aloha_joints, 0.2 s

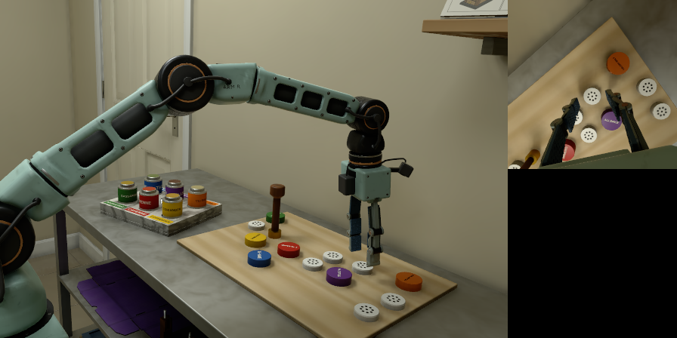R joints 8 49 -18 56 14 71 -1, 668 -199 61, 10 -5 -99, -39 -92 1, 61. Torso joints 236. Base. Camera -78 -723 450, 62 74 -25, 77 -63 5
[0.144, 0.850, -0.321, 0.974, 0.242, 1.238, -0.019, 0.44, 0.236, 0.000, 0.000, 0.000]

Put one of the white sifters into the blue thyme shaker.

[0.143, 0.858, -0.319, 0.987, 0.242, 1.216, -0.020, 0.44, 0.236, 0.000, 0.000, 0.000]
